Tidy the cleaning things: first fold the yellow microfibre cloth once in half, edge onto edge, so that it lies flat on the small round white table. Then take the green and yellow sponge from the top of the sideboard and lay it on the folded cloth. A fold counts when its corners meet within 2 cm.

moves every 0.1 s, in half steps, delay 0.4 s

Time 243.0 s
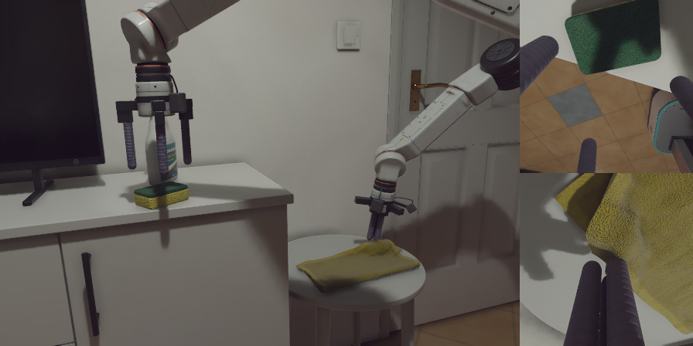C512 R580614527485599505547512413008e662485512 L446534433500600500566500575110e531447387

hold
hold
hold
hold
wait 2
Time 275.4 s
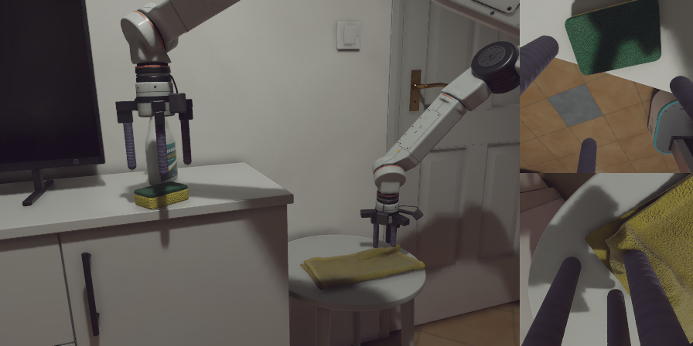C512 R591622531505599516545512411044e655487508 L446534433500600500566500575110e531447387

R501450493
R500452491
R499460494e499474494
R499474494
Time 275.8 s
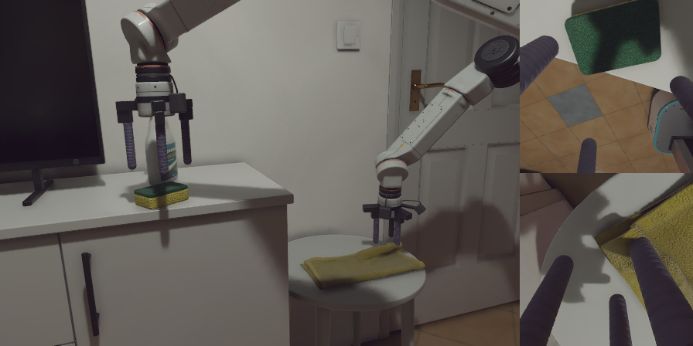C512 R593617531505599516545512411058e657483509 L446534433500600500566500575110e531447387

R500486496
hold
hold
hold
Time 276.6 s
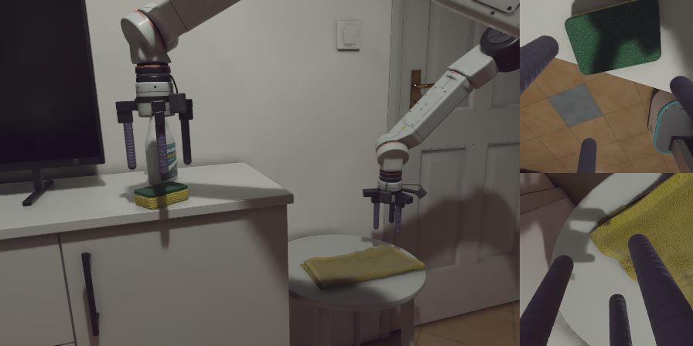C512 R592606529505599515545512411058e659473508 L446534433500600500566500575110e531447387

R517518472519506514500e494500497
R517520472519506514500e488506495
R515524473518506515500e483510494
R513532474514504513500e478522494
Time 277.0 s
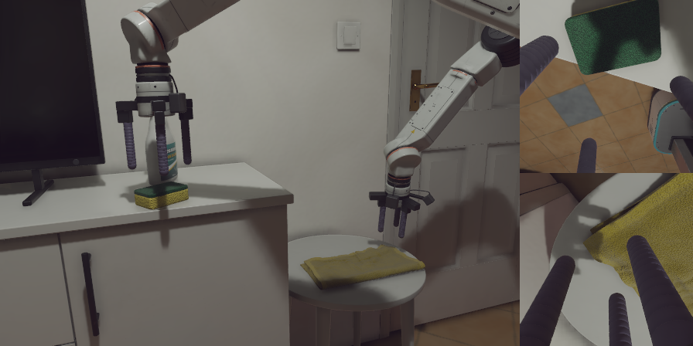C512 R595608525500597523541521411055e658470507 L446534433500600500566500575110e531447387

R514538476509504509500
R508538482506502506500
R506532490
R505524497
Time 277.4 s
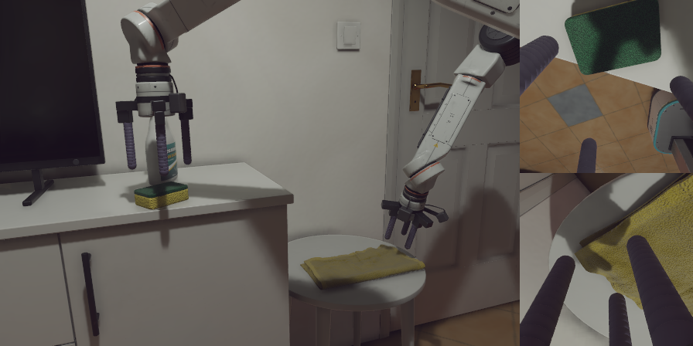C512 R598613519491593536535537414055e656470506 L446534433500600500566500575110e531447387

R503516498
hold
hold
hold
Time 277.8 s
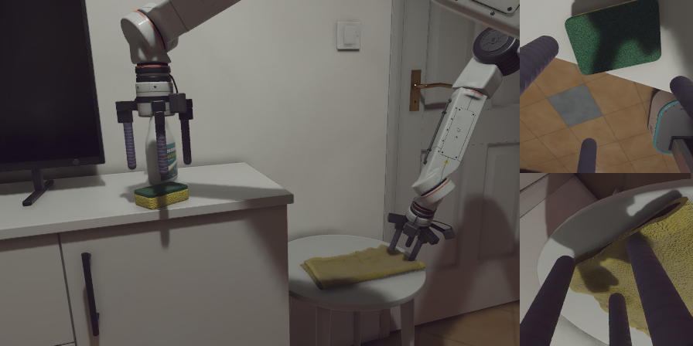C512 R599621516488591540532541415055e653477506 L446534433500600500566500575110e531447387

R501502497499500498492
R497502495500500500485
R496502493
R496502493500500500486
R496500493
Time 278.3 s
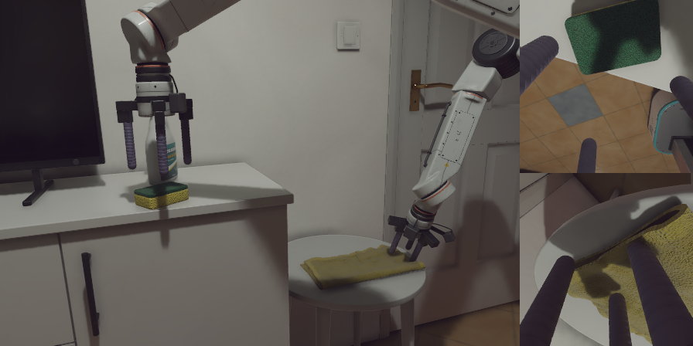C512 R599623516488591540532541415055e653478506 L446534433500600500566500575110e531447387

R497500495500500500493
R494502494
R495502496
R498500497
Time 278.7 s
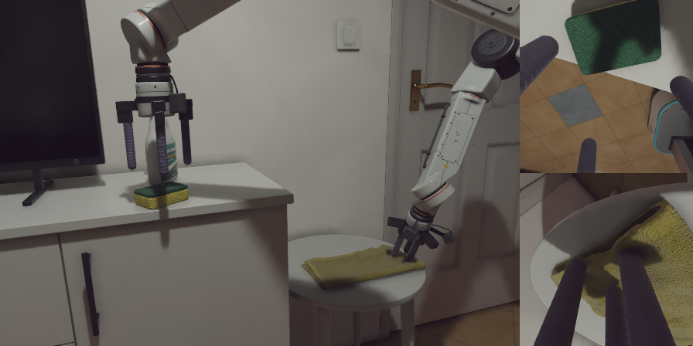C512 R598623515488591539532541415033e652479505 L446534433500600500566500575110e531447387

hold
hold
hold
R502498499504500491500
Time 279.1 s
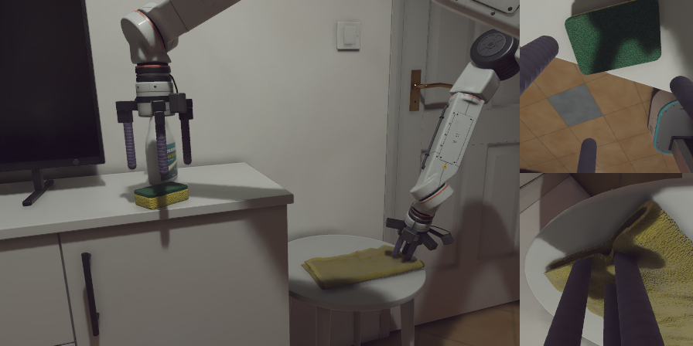C512 R597623513488591539532541415026e651480505 L446534433500600500566500575110e531447387

R503496498506500483500
hold
R502498499502500495494
R502500499
R499502498501500497500
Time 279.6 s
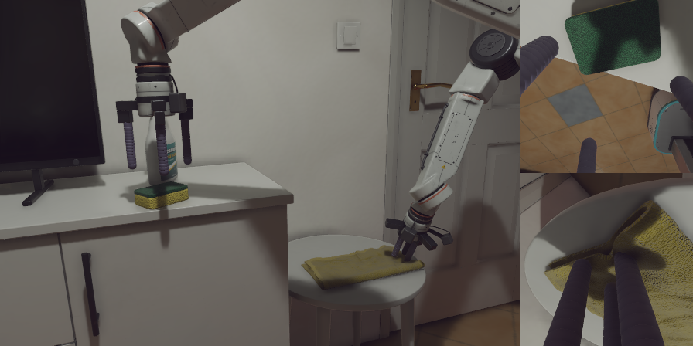C512 R597623513489591540532541415026e649479503 L446534433500600500566500575110e531447387

R499502498501500497500
hold
R502500499
hold
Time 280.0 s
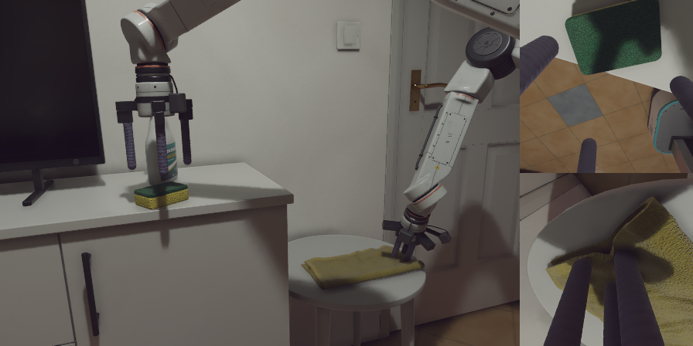C512 R597623513496591542536541416026e645479501 L446534433500600500566500575110e531447387

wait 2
R502498499498500488500
R503498501496502477500
R502498499500502475500
R502498499503500477500
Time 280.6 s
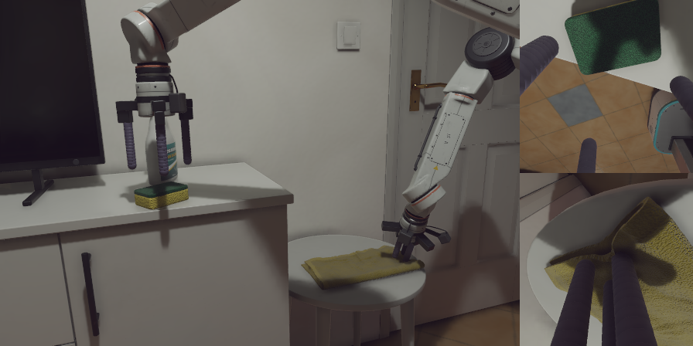C512 R596623513497590543536541416020e644479500 L446534433500600500566500575110e531447387

R502498499504500486500
hold
hold
hold
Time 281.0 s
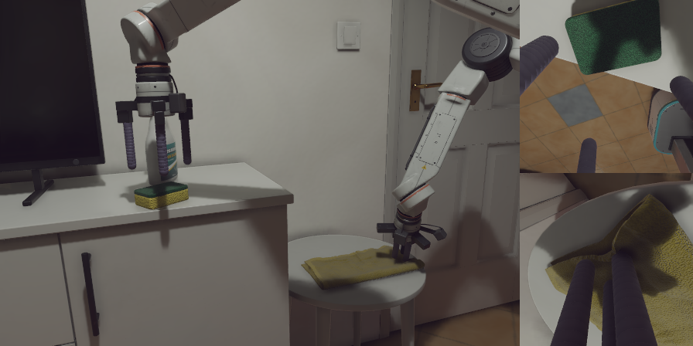C512 R596623513509590542540535415020e640480497 L446534433500600500566500575110e531447387

R504498503503498510508
R506498506504498519517
R509498509499498519500
R508500507495500516515
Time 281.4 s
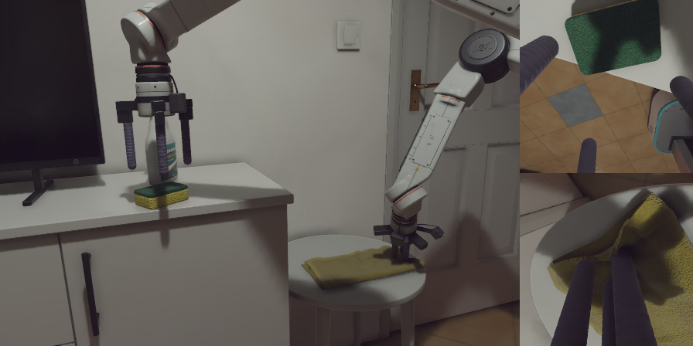C512 R596622513515589543542534416020e637481494 L446534433500600500566500575110e531447387

R509502509494500517500
R508502507494500517509e528496521
R509502509494500515500e528502521
R507502505495500512500e528504521
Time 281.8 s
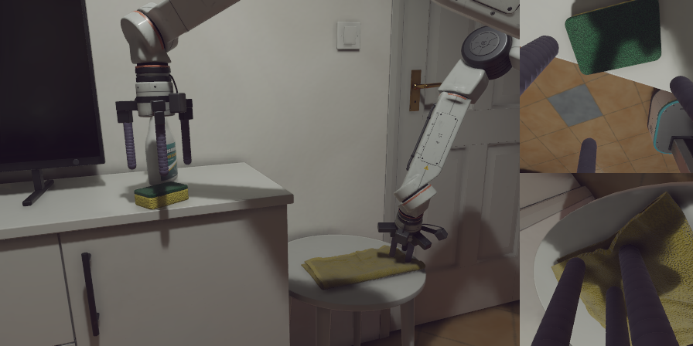C512 R597622514505590544540539417037e641479497 L446534433500600500566500575110e531447387

R506502503496500509500
R503500501498500505500
R502500499
hold
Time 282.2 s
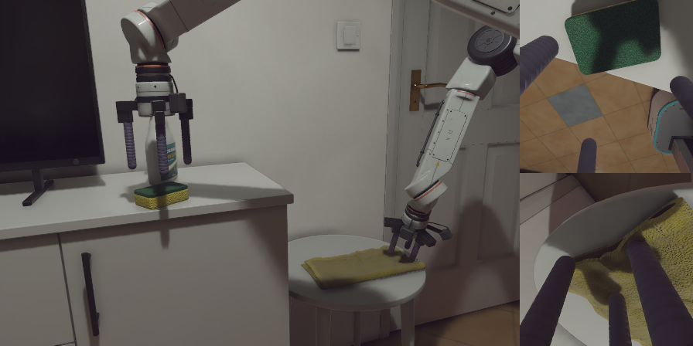C512 R599622515494592540535539415055e648477502 L446534433500600500566500575110e531447387

hold
R500498504500486500505
R498496508499470503508
R494496510499464503500
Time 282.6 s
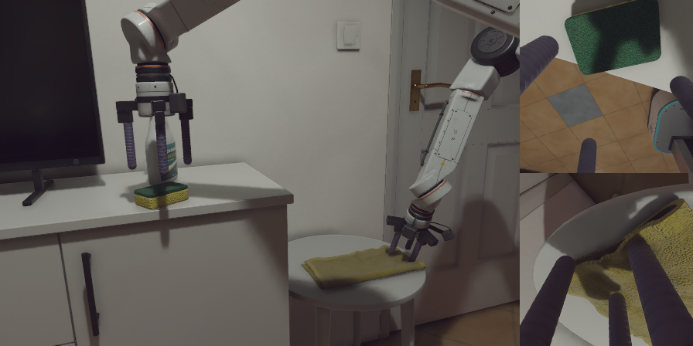C512 R599622516490592538533539414054e651477504 L446534433500600500566500575110e531447387

R491498509500464500500
R492498507500464500500
R490498503500464500500
R490500503502464499500
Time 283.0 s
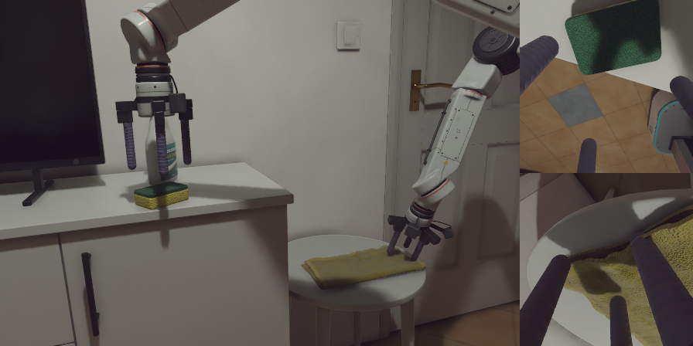C512 R598622517484592536545539420062e653476505 L446534433500600500566500575110e531447387

R489500501502466499493
R494500497502480499500
R499500494503494498486
R500502491
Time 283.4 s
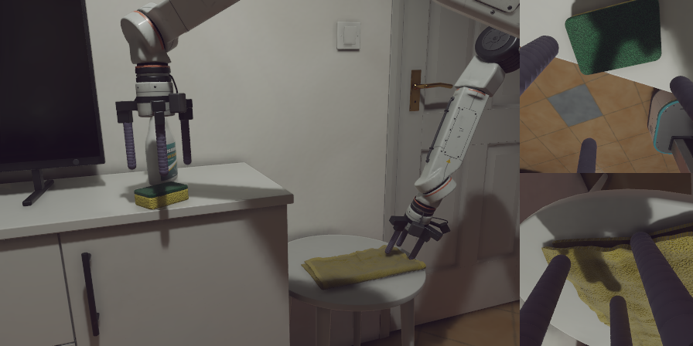C512 R596622518475592530566539435062e655475507 L446534433500600500566500575110e531447387

R501502493502500499493
R501500493
R501500493502500499493
R500500491
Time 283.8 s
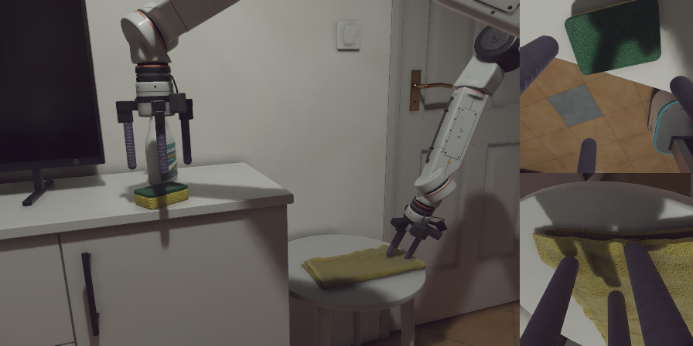C512 R595622518473592528574539445048e654475506 L446534433500600500566500575110e531447387

R501502493502500499500
R502500495
hold
hold
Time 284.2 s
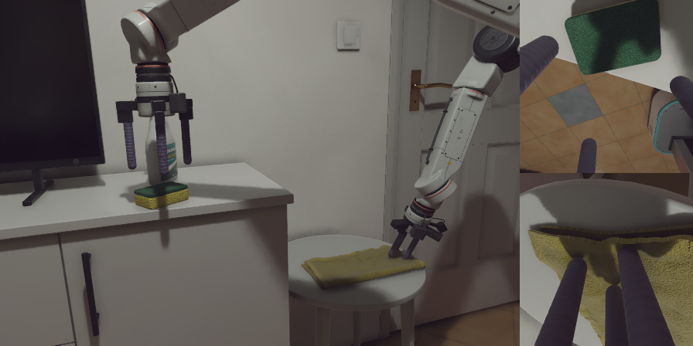C512 R594623516473592529574539445034e653475505 L446534433500600500566500575110e531447387

hold
R503500496502500499494
R502502495505500497487
R501502493505500497500
R501502493503500498500
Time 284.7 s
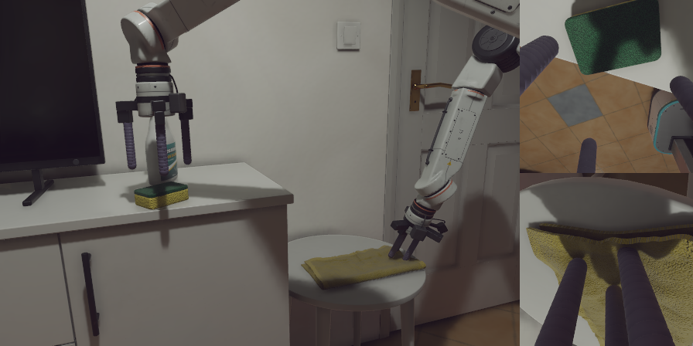C512 R594623515474592530574539446034e652475504 L446534433500600500566500575110e531447387

hold
R503500496502500499500
hold
R502500499
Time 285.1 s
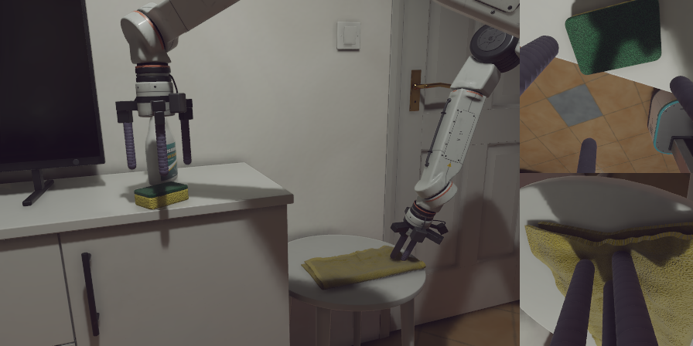C512 R594623514475591533575539447021e649475503 L446534433500600500566500575110e531447387

R502500499498500501500
R502500499489500509500
R502498499481500515500
R503498498483500511500
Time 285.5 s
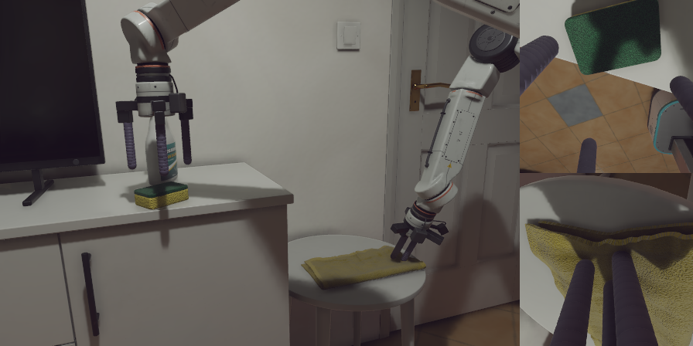C512 R594623514476591534575539447021e648475502 L446534433500600500566500575110e531447387

R505498493492500507500
R506498490
R508498489
R508498489
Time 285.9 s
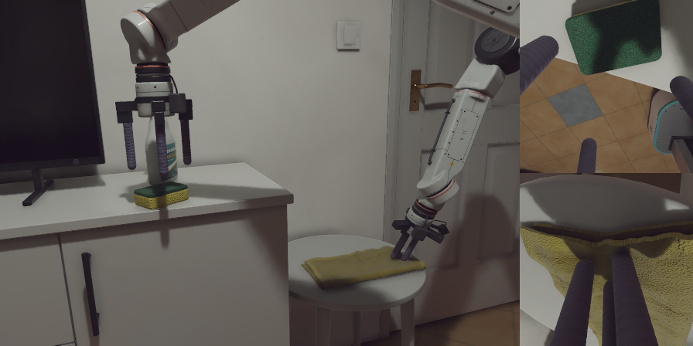C512 R594623513470592525572539443021e655476507 L446534433500600500566500575110e531447387

R509498491
R506498494
hold
hold
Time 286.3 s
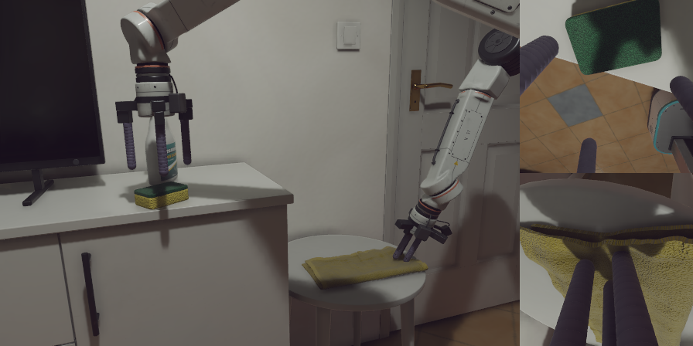C512 R595623512468592524572539443021e659477509 L446534433500600500566500575110e531447387

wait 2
R501500502
R497500504
R495500507
R492500514
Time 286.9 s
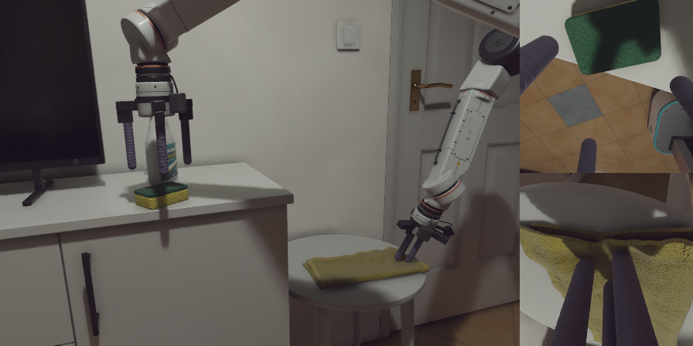C512 R596623510468592524572539443021e659477509 L446534433500600500566500575110e531447387

R489500517
R487498518
R486498519
R487498521
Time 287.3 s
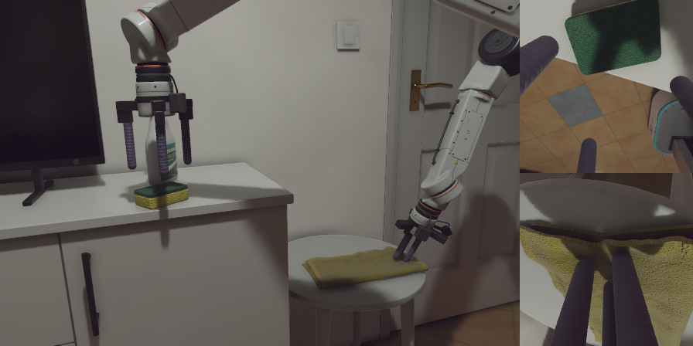C512 R595623512468592524572539443021e659477509 L446534433500600500566500575110e531447387

R489500517
R492498514
R495498507
R498498505
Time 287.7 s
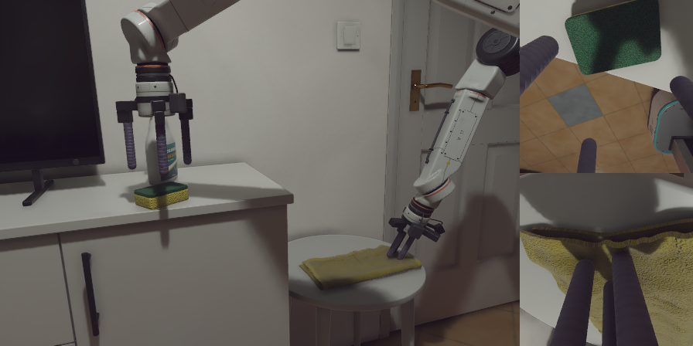C512 R591623516468592524572539443021e657477508 L446534433500600500566500575110e531447387

R501494502
R502488499498500501500
R502476499
R502466499
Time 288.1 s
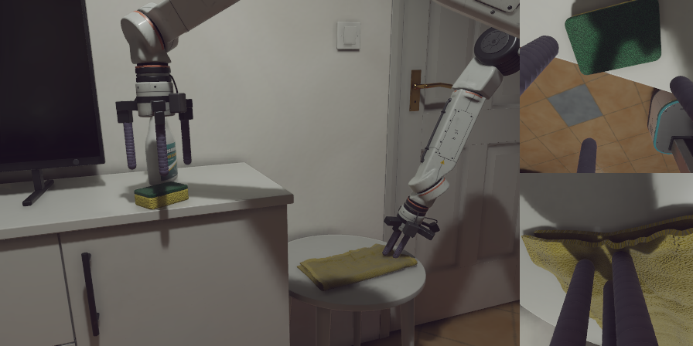C512 R589623519469592524572539443021e655477507 L446534433500600500566500575110e531447387

R502462499
R502464499
R503478501
hold
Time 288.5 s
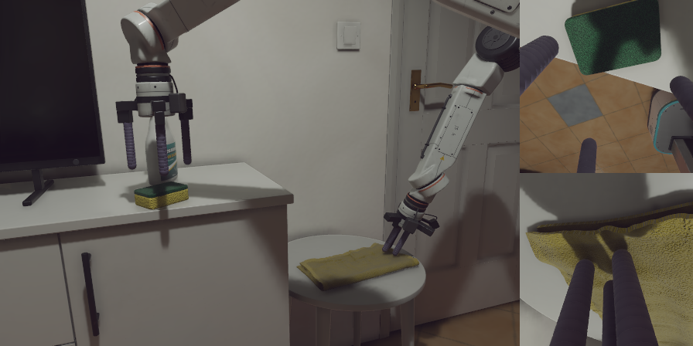C512 R589619519468592523572539442021e655474506 L446534433500600500566500575110e531447387

hold
R502498499
R504498503
R511498517497504504500
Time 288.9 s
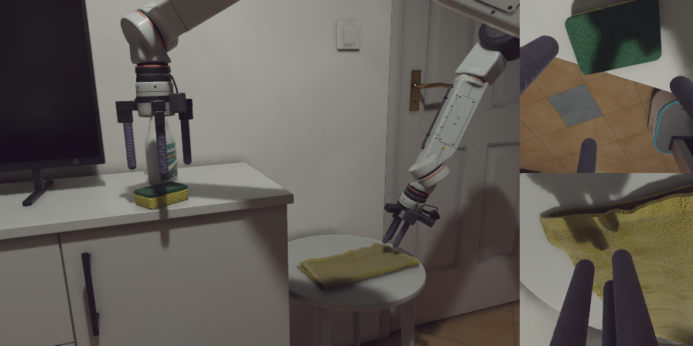C512 R589614519468592523572539442021e655467505 L446534433500600500566500575110e531447387

R521498534495508507500
R530498550488512511500
R534498561484514516500
R537500566483518519500
R538502568481520520500
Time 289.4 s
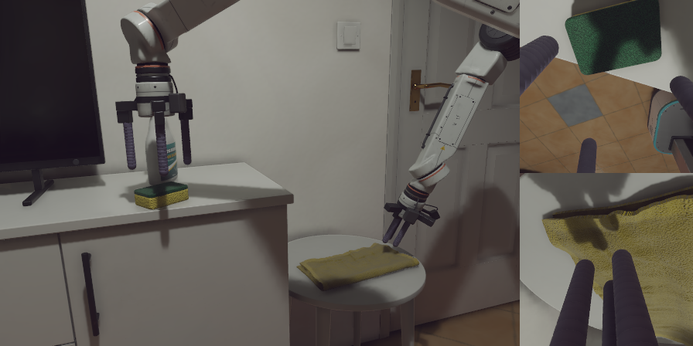C512 R589613520468592523571539442021e657468506 L446534433500600500566500575110e531447387

R536502565483518519500
R532500562485516518500
R529502552489512513500
R524502539493508508500
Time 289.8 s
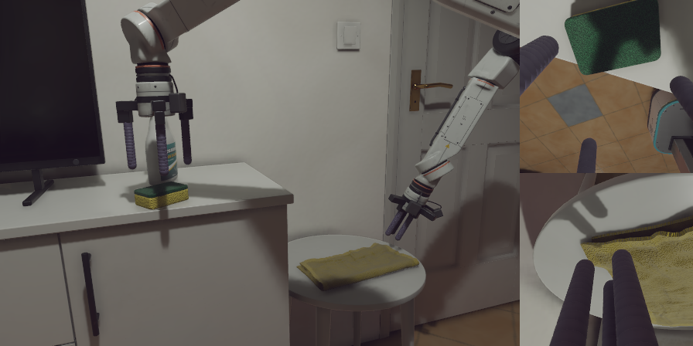C512 R597614534460590517559539430021e673472514 L446534433500600500566500575110e531447387

R512500518
R503498505
hold
hold
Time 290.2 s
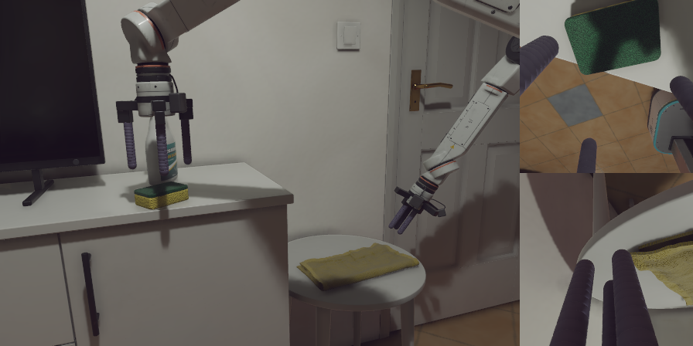C512 R604614547451586512545537419021e684476518 L446534433500600500566500575110e531447387

hold
hold
hold
hold
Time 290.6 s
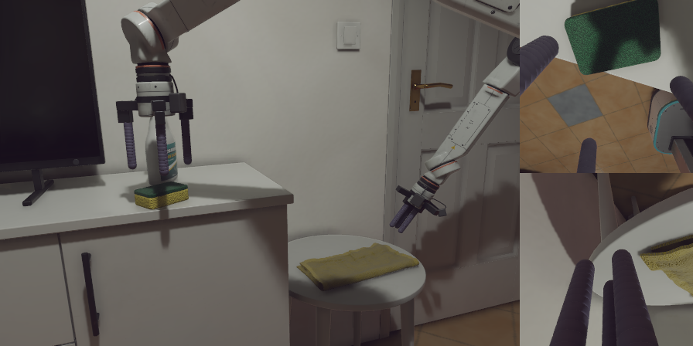C512 R605615550450586512543537418021e685477518 L446534433500600500566500575110e531447387

hold
L493510508
L484526516
L478544522
L475552525
L481554520
R501498497 L486552512
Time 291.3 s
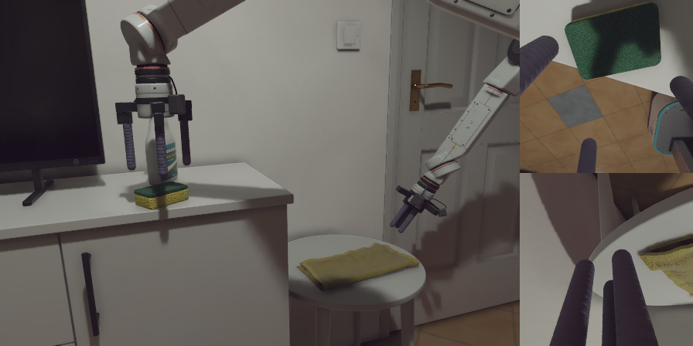C512 R605615550450586512543537418021e685477518 L445535434500600500566500575110e530449388

L494540506
L501528502
L503512501
hold
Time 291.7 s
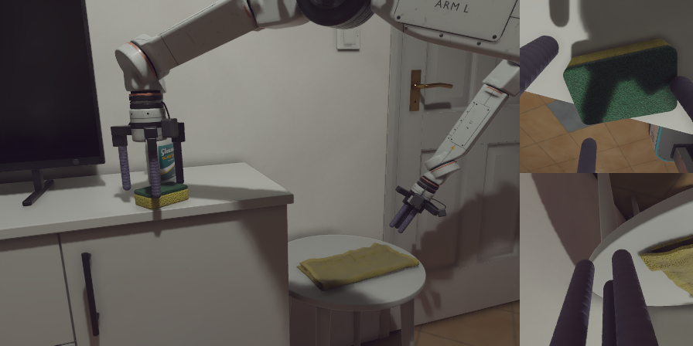C512 R605615550450586512543537418021e685477518 L439548439500600499566500575110e526463393

hold
L504498500500500500460
L504498500500500500460
L504498500500500500460
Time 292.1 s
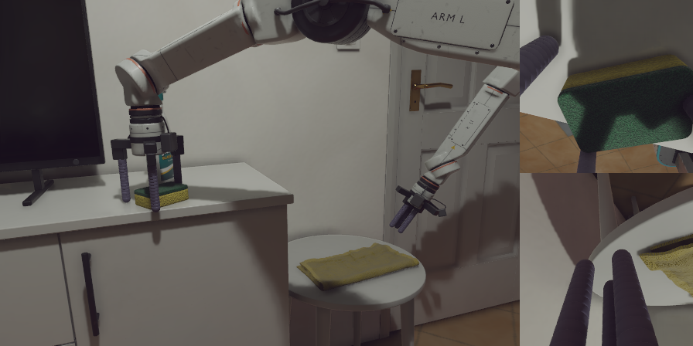C512 R605615550450586512543537418021e685477518 L439553440500600500566500575110e524468394

L503498498500500500460
L503498496500500500476
hold
L503494498
L503478498
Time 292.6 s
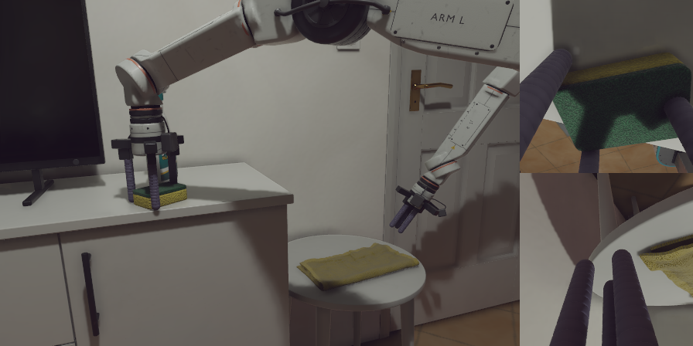C512 R605615550450586512543537418021e685477518 L439553440500600500566500575071e524469395

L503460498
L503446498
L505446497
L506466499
